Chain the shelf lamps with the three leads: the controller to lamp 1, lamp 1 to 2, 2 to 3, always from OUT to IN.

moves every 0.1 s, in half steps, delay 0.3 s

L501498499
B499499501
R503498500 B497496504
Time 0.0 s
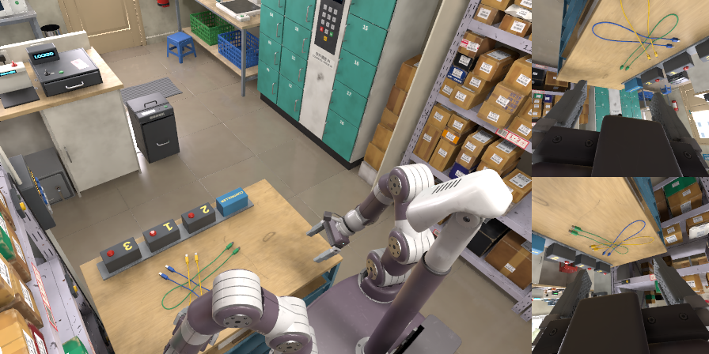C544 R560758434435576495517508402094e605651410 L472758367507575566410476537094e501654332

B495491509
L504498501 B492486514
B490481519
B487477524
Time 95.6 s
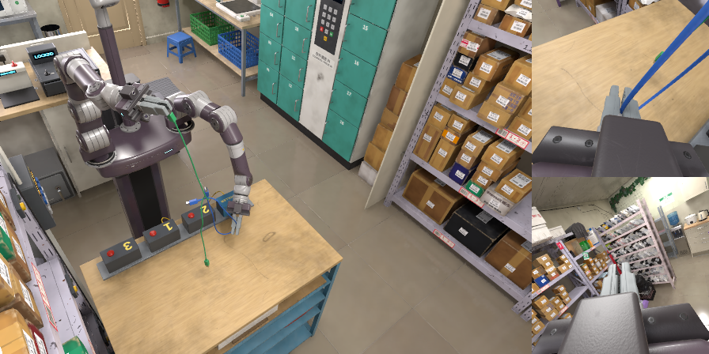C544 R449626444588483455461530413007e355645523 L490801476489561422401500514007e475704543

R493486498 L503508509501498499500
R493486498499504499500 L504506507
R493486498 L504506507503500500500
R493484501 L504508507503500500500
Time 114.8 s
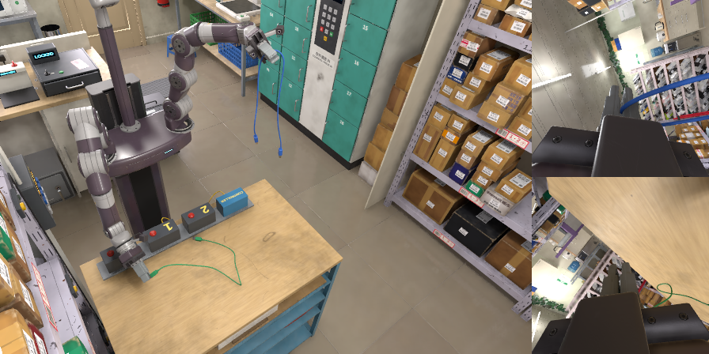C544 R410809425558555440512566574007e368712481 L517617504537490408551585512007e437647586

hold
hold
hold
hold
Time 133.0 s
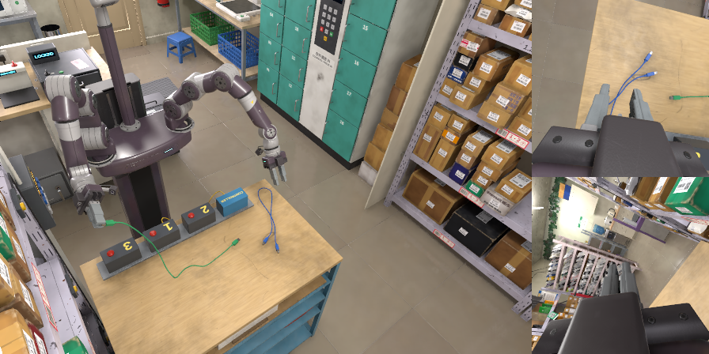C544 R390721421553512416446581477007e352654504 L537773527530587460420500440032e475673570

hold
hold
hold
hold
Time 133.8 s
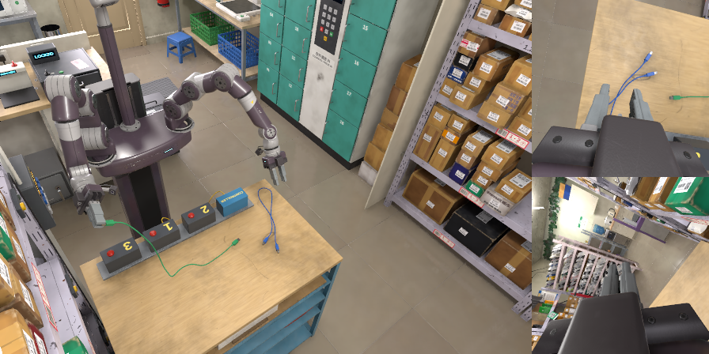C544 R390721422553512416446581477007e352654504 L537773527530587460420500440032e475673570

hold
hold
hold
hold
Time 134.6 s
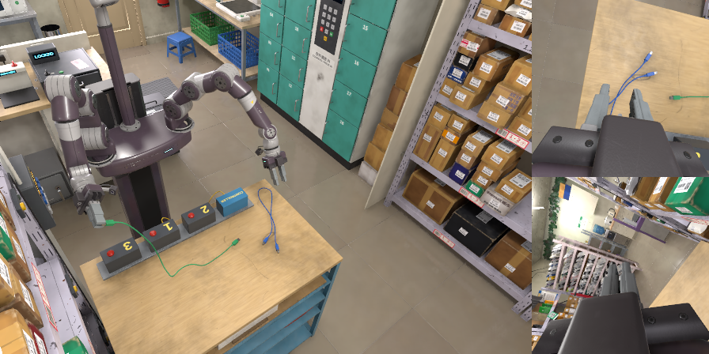C544 R390721422553512416446581477007e352654504 L537773527530587460420500440032e475673570

R500498503
R508498506500498500500 B500499497
R521498510500496500500 B500496492
R534498512500496500500 B500494487
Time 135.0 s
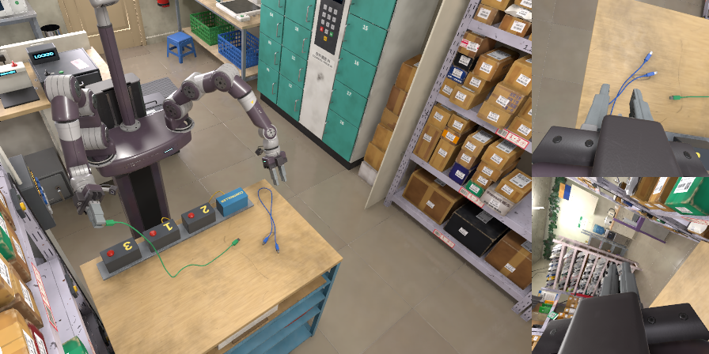C544 R390721422553512416446581477007e353654504 L537773527530587460420500440032e475673570

R541500513500494500500 B500492484
R545500517501492499500 B500491482
R550500520501492499500 B501490480
R550498520499492499500 B501490480
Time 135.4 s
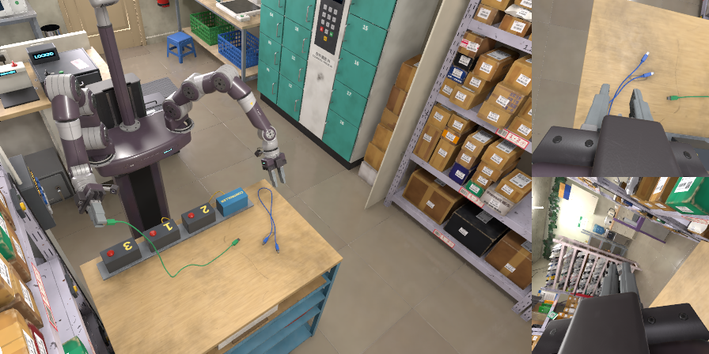C544 R390721422552512416446581477007e351654504 L535773522529587459418500443032e473673565

R546498518499492499500 B500491483
R535498515500494500500 B500493486
R524498512500496500500 B500496490
hold
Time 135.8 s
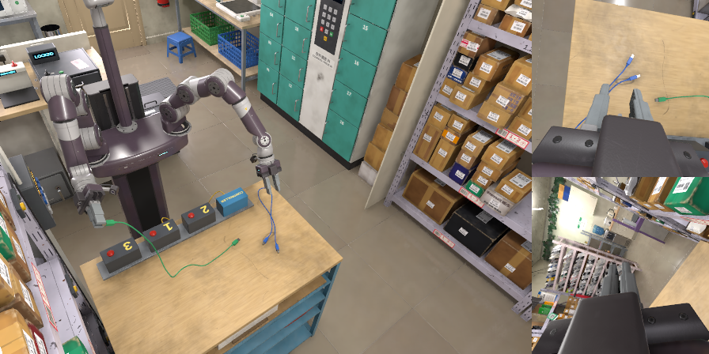C544 R390721421552511416446581478007e348655503 L528773510526587458415500447032e470673557

R505498504500498500500
hold
hold
hold
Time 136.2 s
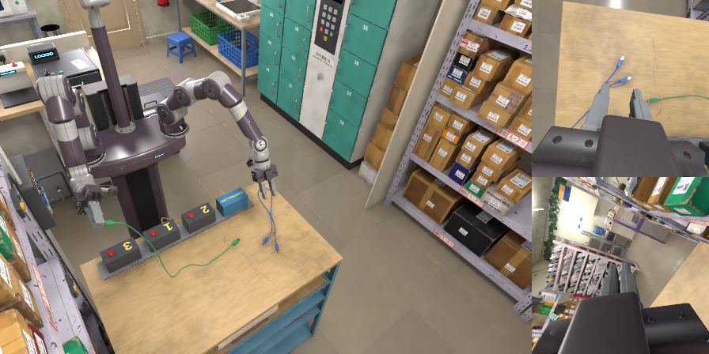C544 R389721421553511416446581478007e347655503 L525773505526587457414500449032e469673554

R496498502
hold
hold
hold
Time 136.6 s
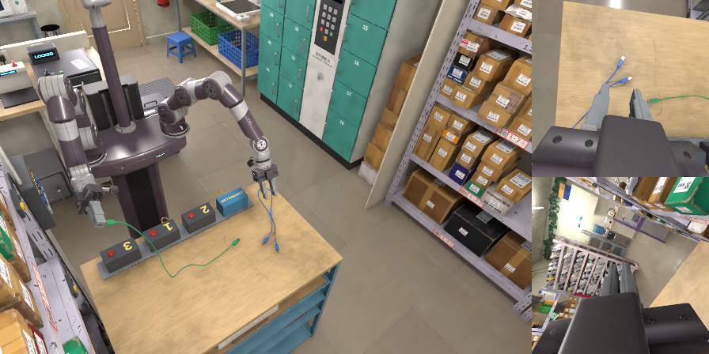C544 R390721422553512416446581477007e347655503 L526773506525587457414500449032e469673555

hold
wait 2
Re500500500 Le505496497
L497498500500500500518
L491502495496494502500
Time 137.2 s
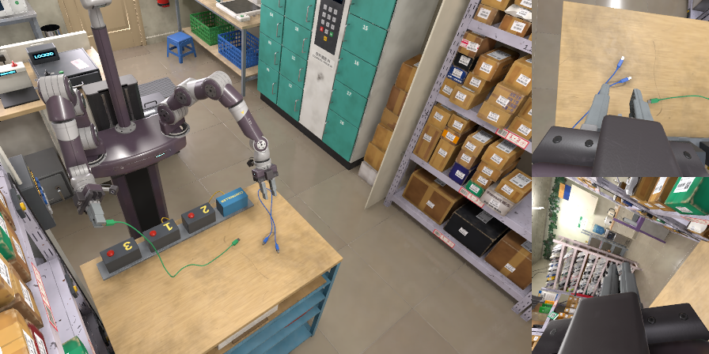C544 R390721422553512416446581477007e347654503 L526773506525587457414500449032e469673555

L484508492492488504500
L476512488488484505500
L472516484486480507500
L470518483486478507500
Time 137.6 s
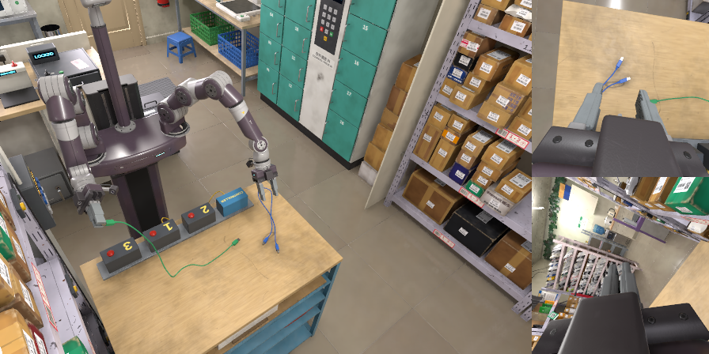C544 R390721422553512416446581477007e347655503 L524774505526586456416497446050e469673554

L472518484489476507500
L472516484489476507500
L472516484491476505500
L472518484492476506500
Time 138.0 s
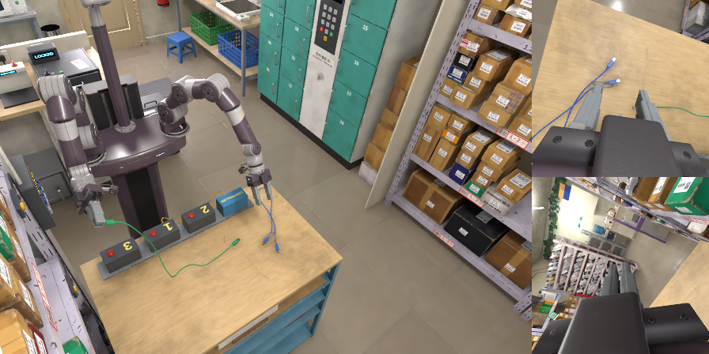C544 R390721422553512416446581477007e347655503 L519778501529583452426488434050e466675552

L473518485494474508500
L473518485495474506500
L473518485495474503500
L472518487497474503500
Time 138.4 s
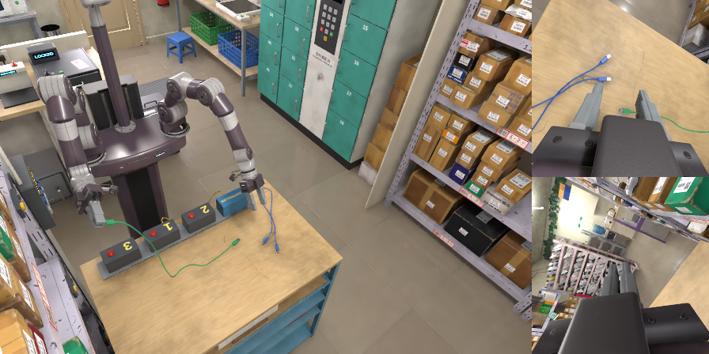C544 R390721422553512416446581477007e347655503 L513782497534582453440480423050e461679549

L471518488497474503500e465526489
L471518488499472502500
Re501500498 L472522487499470502500e531466413
L468522486502468501500
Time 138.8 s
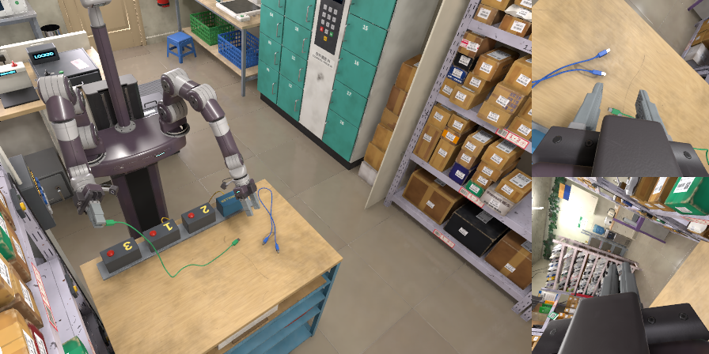C544 R390721422553512416446581477007e347655503 L508786494540581457455477414050e453685548

L470534493505462497500
L466548500508458496500
L468528494507462498500
L466520490504466498500
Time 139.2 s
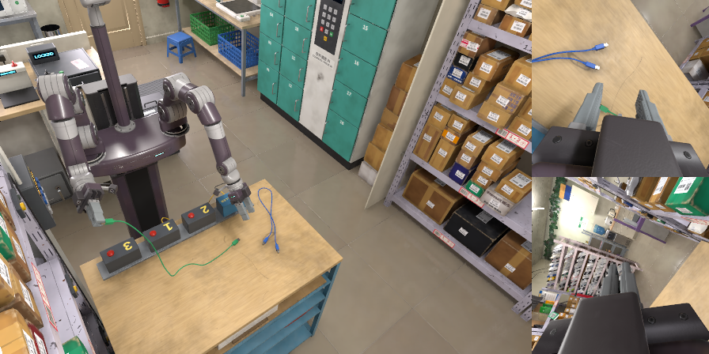C544 R390721422553512416446581478007e347655503 L503790490546582464473474407050e455682535

L465520492504466498500
L466524490504464498500
L468526486504462498500
L465530486506460499500
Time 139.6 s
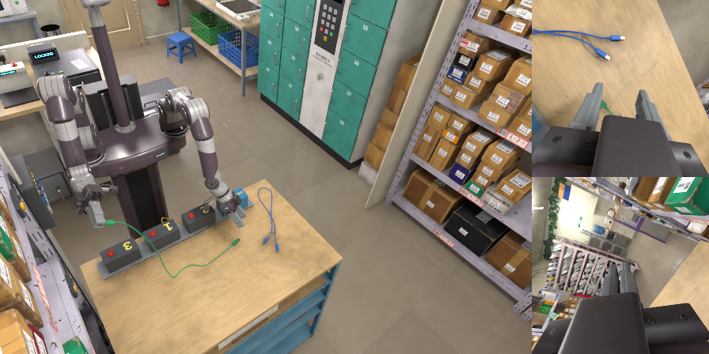C544 R389721422553512416446581477007e347654503 L495796487555582483501479402050e449686524

L462532486507458501500
L459540489509454505500
L460548492509450508500
L467562496511446512500
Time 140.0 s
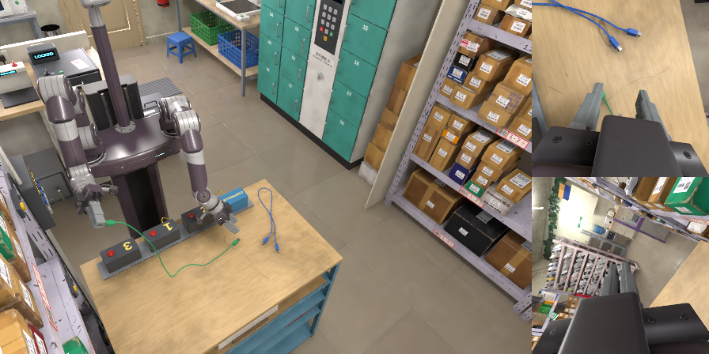C544 R390721421553512416446581478007e347654503 L489802484557582500526483405050e443694515

L476570501511444515500
L485564506508452515500
L491548508505464512500
L495524506504480508500
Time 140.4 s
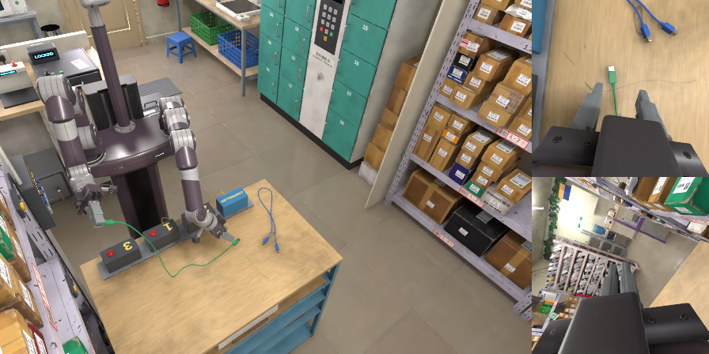C544 R389721422553512416446581478007e347654503 L482814482545585528561493421050e441713509

hold
L499498502
hold
hold
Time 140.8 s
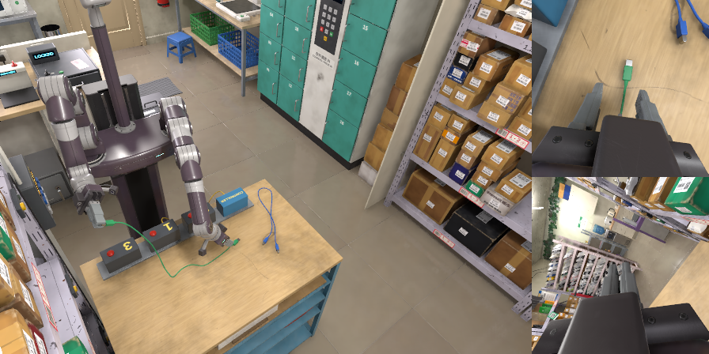C544 R390721422553512416446581477007e347654503 L481821483534586538574501432050e443725509

hold
hold
L503498503
hold
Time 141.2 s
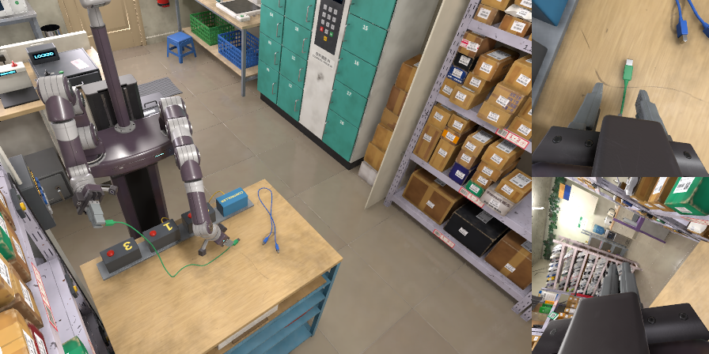C544 R390721422553512416446581477007e347654503 L481821483534586537574500432050e443725509

hold
hold
L515512513499498502478
L532526524
L538534529
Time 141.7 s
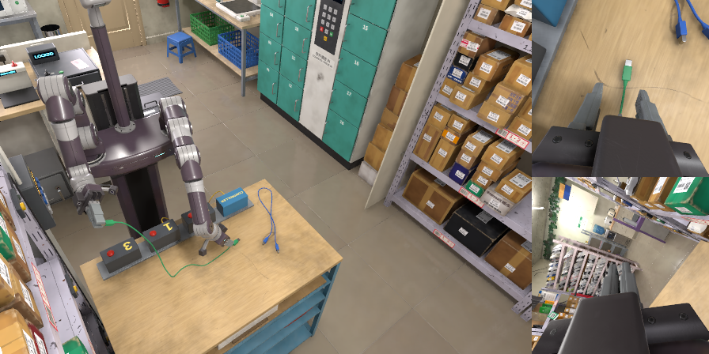C544 R390721422553512416446581477007e347654503 L481821483534586537573500432050e443725509

L535534524498498499500
L524530518
L511526509
L503522505
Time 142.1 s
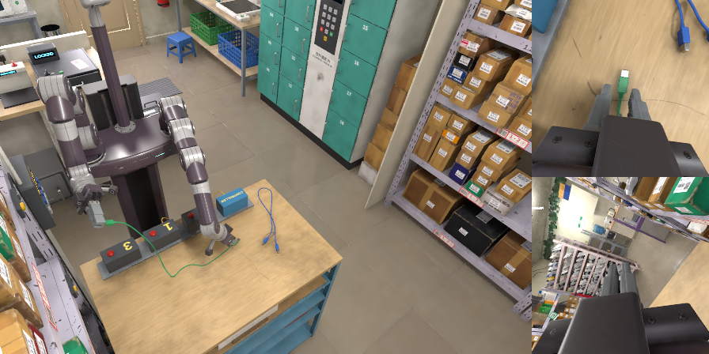C544 R390721422553512416446581477007e347654503 L489829488533587537575500434028e448730512

L500518503
L499510502
hold
hold
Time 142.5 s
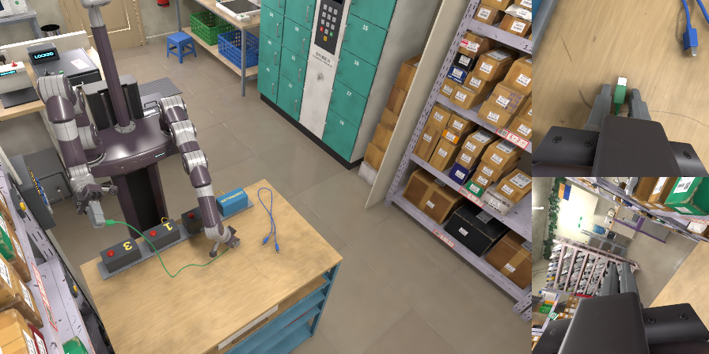C544 R390721422553512416446581477007e347654503 L490833489533587537575500434028e449736513

hold
L499502502499500502472
hold
hold
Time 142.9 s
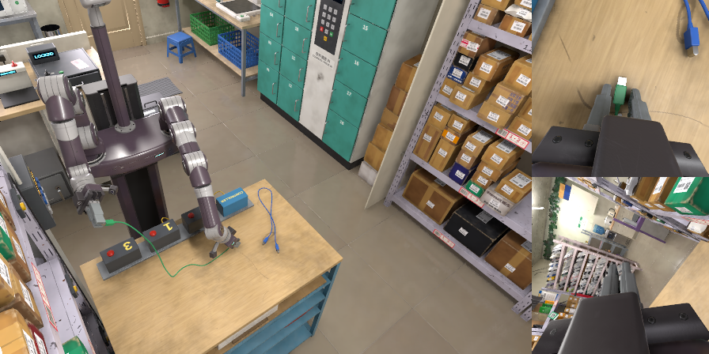C544 R390721422553512416446581477007e347655503 L490833489534587537575499434028e449736513

hold
R501500506502498504500 L498488506
R499508510508494512500 L498462506
R500514516513492522500 L499432504500502500500
R502518520517490530500 L498412506498506499500
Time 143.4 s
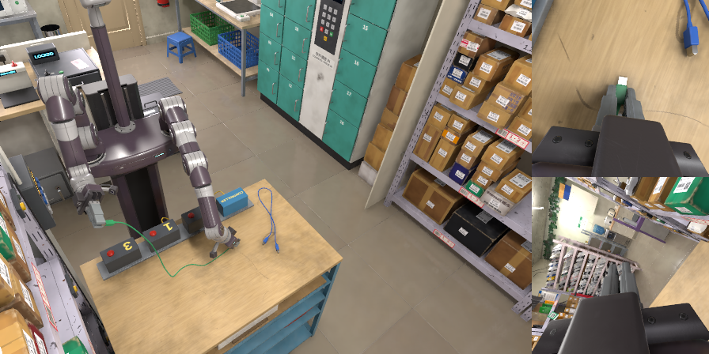C544 R390721422553512416446581478007e347654503 L490833488533587537575499434015e449735513

R500520521519488534500 L498396512491516495500
R499522523520488535500 L500382516480534493500
R499522523520490535500 L496380517474548494500
R499520523517490535500 L493386515470554498500
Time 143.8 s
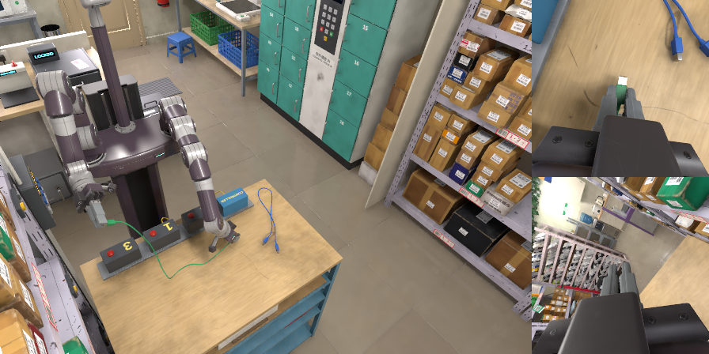C544 R390725425554532423432571482007e345651509 L490816489537588531570496429015e449714512

R498520522517492535500 L493398512470554501500
R498522522516494537500 L491410511472552505500
R498522522515496538500 L488422508475550508500
R496522520515496538500 L487428510480546509500
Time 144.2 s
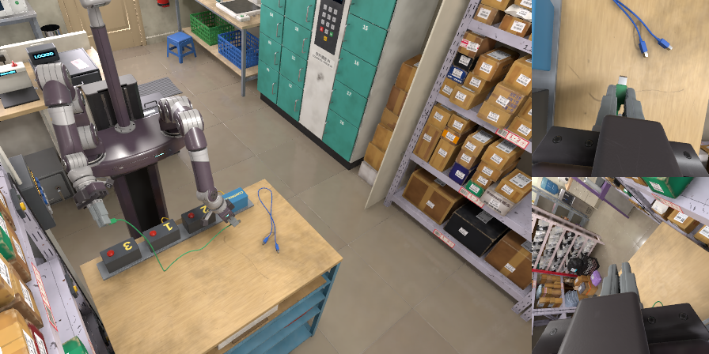C544 R390729428550553431419556485007e344648513 L489795492545589502544479413015e446682525

R495520522515498538500 L487430513485544508500
R493520520515500538500 L487432513489542507500
R493518520515500538500 L488434514495540506500
R492518519515500536500 L490434512499536504500
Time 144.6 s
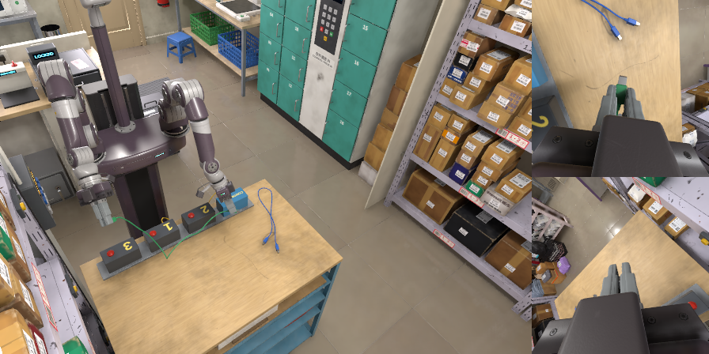C544 R389734432534572439407534487007e346647514 L487779493536589472513466407015e445667541

R494514516511500530500 L494438510504532501500
R495510512508500522500 L494446513508528496500
R495506509506500515500 L493450515512524492500
L493446518517524486500
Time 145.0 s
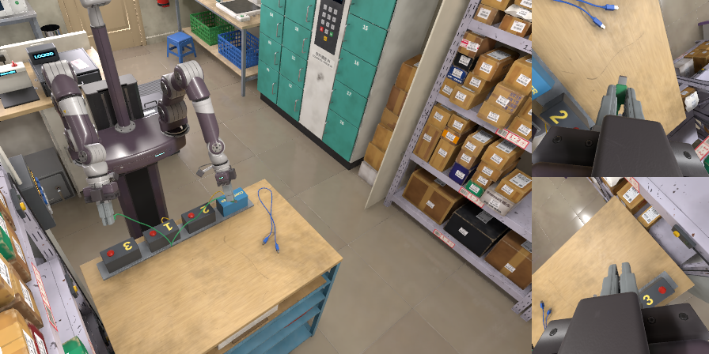C544 R388738436513584447401509489007e350649513 L485765496524589461489463408015e444657550

L496440520519524480500
R497498503500500500500 L499436520523522472500
R499498502 L503434518523520467500
L504444514518514469500
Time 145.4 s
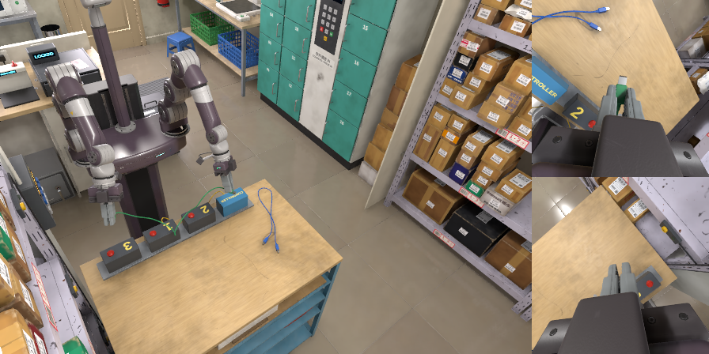C544 R388739437505587450401500489007e352649512 L483754499524591466469474408015e438651556

L502456510513510475500
L501474506507506482500
L500488503
hold
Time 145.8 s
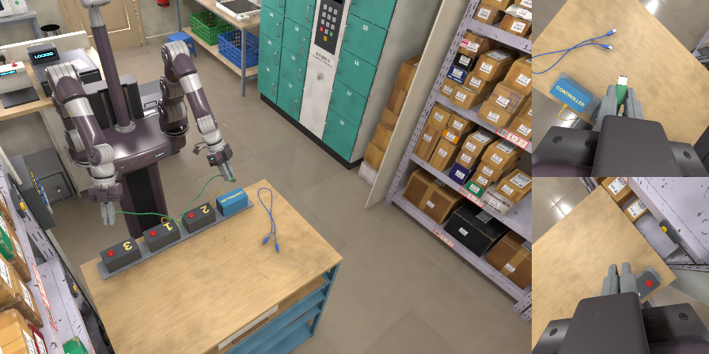C544 R388739437505587450401500489007e352649512 L484742503540588475455495411015e430647561

hold
hold
hold
L497498503
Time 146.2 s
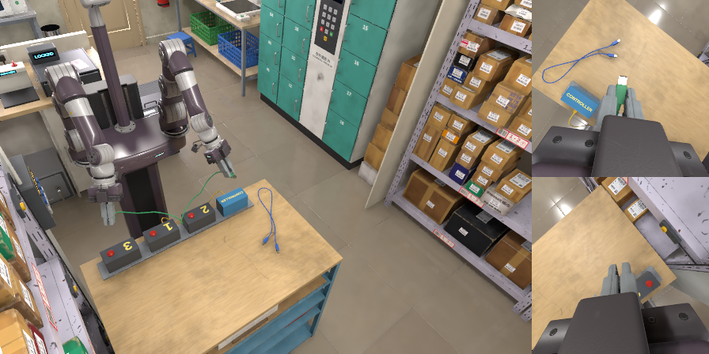C544 R388739437505587450401500489007e352649512 L484740503544587476453500412015e429647562

R500500503
L496498502
hold
hold
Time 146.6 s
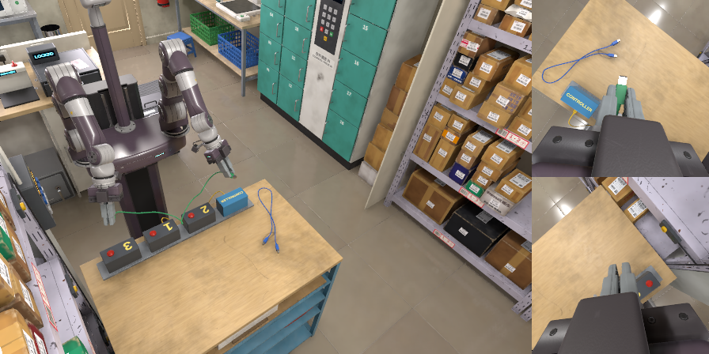C544 R388739437505587450401500489007e352649512 L484740503544587476453499412015e429647562

R499498502
hold
B499501500
B491505497
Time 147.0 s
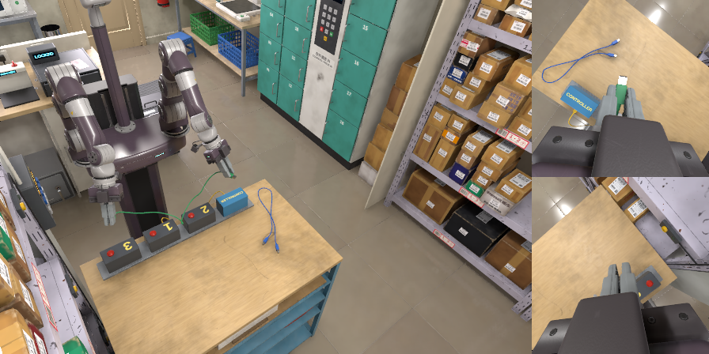C544 R388740437505587450401500489007e352649512 L484740503544587476453500412015e429647562

B477512493
B464520490
B456525488
B455525487
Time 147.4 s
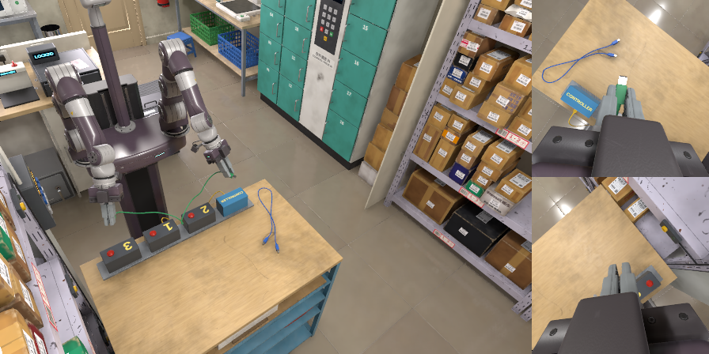C544 R387740438505587451401500490007e351649517 L483740503544587476453500412015e429647566

L503500505 B460522488
B472516492
B487507496
hold
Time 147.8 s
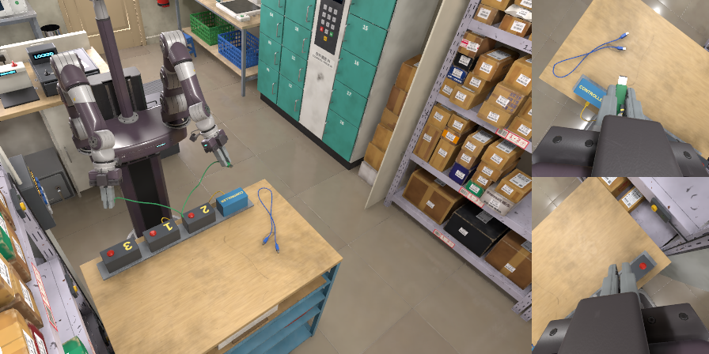C544 R380738462504586449400500493007e347649538 L479739523543586474450499414015e427647585

hold
hold
hold
hold
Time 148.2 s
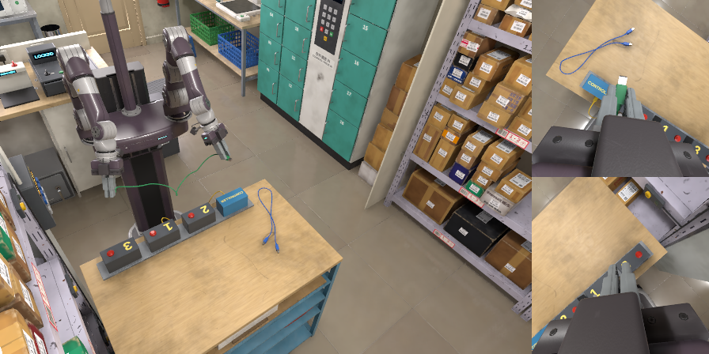C544 R379740465503587450400500495007e347649541 L478740526543587474449499414015e427647587

hold
hold
hold
hold
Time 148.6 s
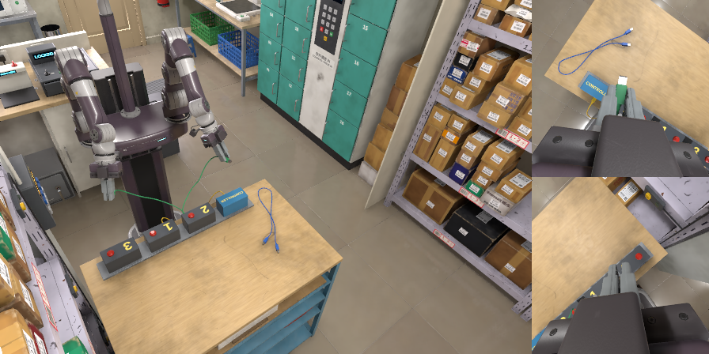C544 R379739466503586450400500495007e347649541 L478740526543586474449499414015e426647588

hold
hold
hold
hold
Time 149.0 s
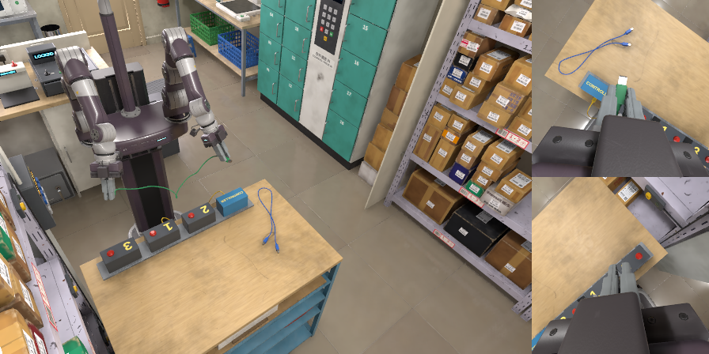C544 R379740465503587450400500495007e347649541 L478740525543587474449500414015e427647588

hold
hold
hold
hold
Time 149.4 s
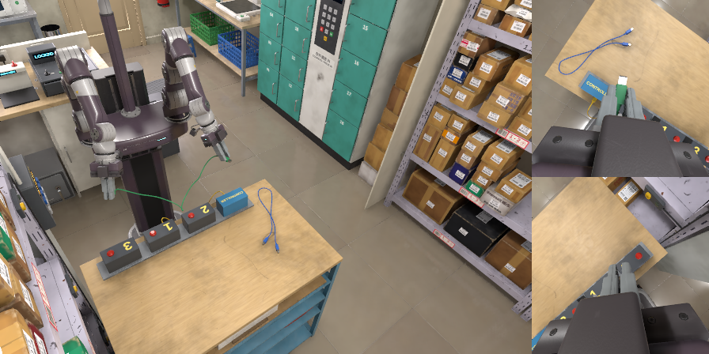C544 R379740465503587450400500495007e347649541 L478740526543587474449499414015e427647588

R501518516502500494500 L478522513505502514500
R503542530505500486500 L458550523508502526500
R506564539509500482500 L442570531509504534500
R506576545512500477500 L431580536510506540500
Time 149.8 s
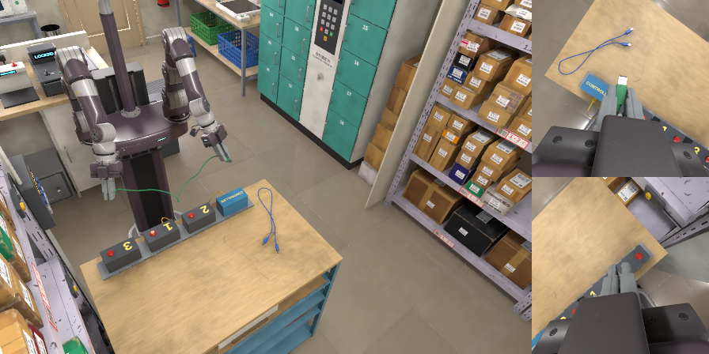C544 R379741466504587451400502495007e347649541 L477742526540588475448499414015e427647587

R507584550515498474500 L424588538506508539500
R508584553515498474500 L421592538502510534500
R508582553516498475500 L422592537500510523500
R508580553518498473500 L424592538500510513500
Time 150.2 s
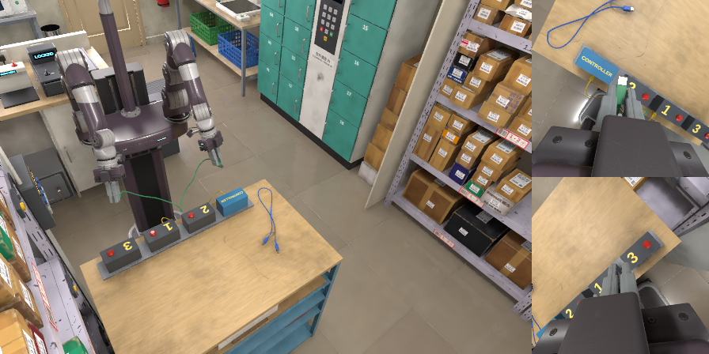C544 R381754473516589456401515495007e348652537 L465756532518596480447492416015e431650582

R506580552518498473500 L429590542504510501500
R506578552518500473500 L434590545508512489500
R506576552519500472500 L432592547509516482500
R506578552519500472500 L431598548507520478500
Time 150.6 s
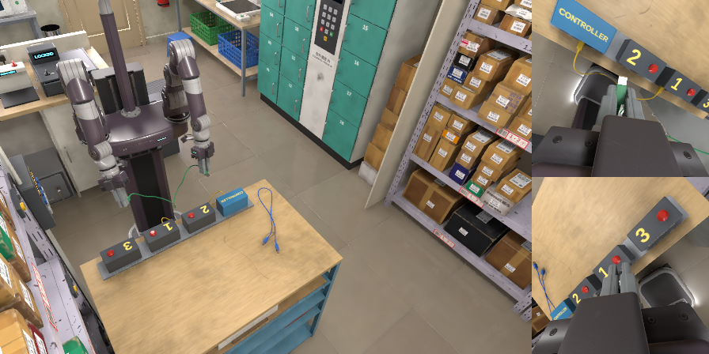C544 R383772483533589467406534497007e352658525 L449776539502598480443485420015e434657573

R506578545519500472500 L442602537501522478500
R508578536518500473500 L458606519496524479500
R508576526515502474500 L485600494486522479500
R506572515510504473500 L513590470476520479500e492602454
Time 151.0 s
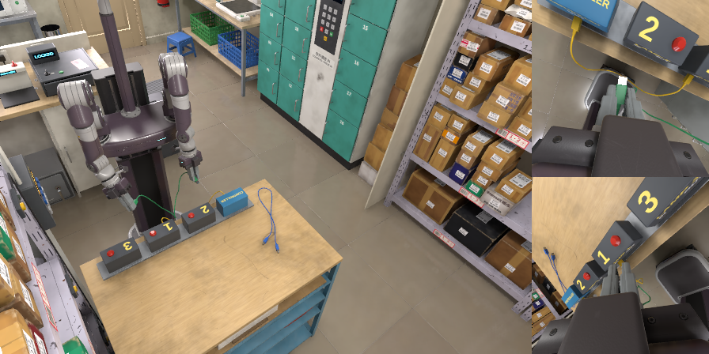C544 R384789494550584479414551502007e353674509 L436796547515598483432498427015e422676574

R504560508507506478500 L526572459472518481500
R502548501503504482500 L520558457474514485500
R500528503501502488500 L516534475480508490500e510554467
R499510504 L506514495491504496500
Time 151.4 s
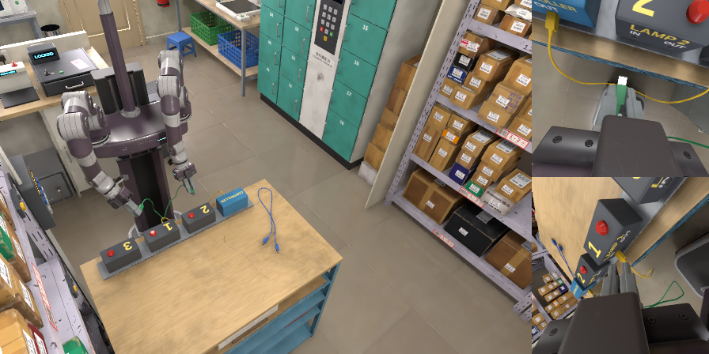C544 R386804498565575485426566510007e350695497 L435816543526591469422502438015e419697569

hold
hold
hold
hold
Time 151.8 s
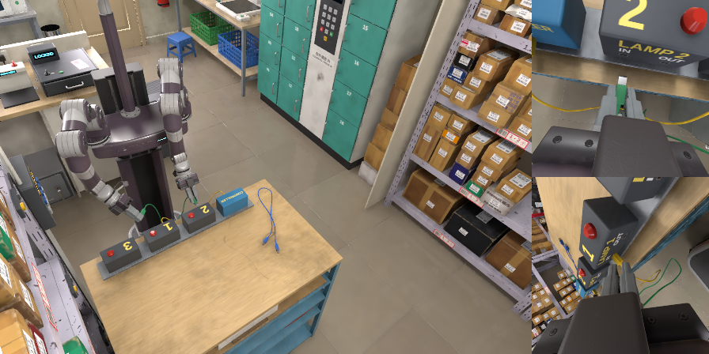C544 R386810498569570485430571512007e349702494 L438822537530586458419500442015e419704564

L500500503
R502498501 L503500502
R502498501
hold
